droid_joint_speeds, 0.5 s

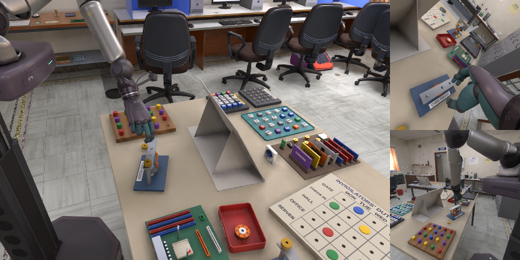R joints -67 79 -44 114 57 10 50, 438 64 167, 0 0 -100, 56 -83 0, 42, tips 15 18 124, 23 75 126, 6 75 125, -10 40 65, -21 39 59. Torso joints 946. Camera 604 -729 749, 1 82 -57, 100 1 4

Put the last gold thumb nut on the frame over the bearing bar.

[0.30, -0.03, 0.66, 0.00, -0.98, -1.10, -0.28, 0.56, 0.000, 0.000, 0.000, 0.000, 0.000, 0.000, 0.000, 0.000, 0.000, 0.000, 0.000, 0.000, 0.000, 0.000, 0.000, -0.002]
